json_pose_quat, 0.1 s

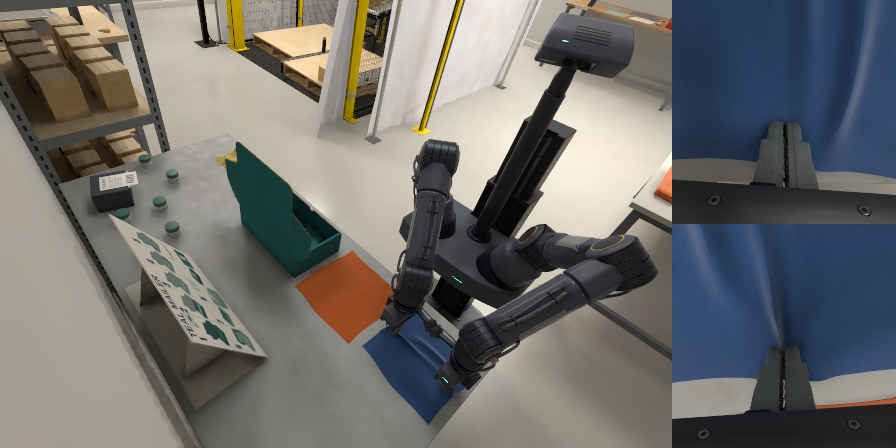R 510 58 13, 0 1 -100, 100 -8 0, 2. L 524 241 13, 0 0 -100, -100 8 0, 2. Base. Camera 1037 265 885, -53 -49 -69, -74 67 10
{"right": {"position": [0.510, 0.058, 0.013], "rotation": [0.002, -0.734, -0.679, -0.005], "gripper": 0.002}, "left": {"position": [0.524, 0.241, 0.013], "rotation": [0.000, -0.678, 0.735, -0.002], "gripper": 0.002}, "base": [0.000, 0.000, 0.000]}

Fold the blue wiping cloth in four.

{"right": {"position": [0.510, 0.058, 0.019], "rotation": [0.001, -0.735, -0.678, -0.002], "gripper": 0.000}, "left": {"position": [0.524, 0.241, 0.019], "rotation": [0.000, -0.679, 0.734, -0.001], "gripper": 0.000}}
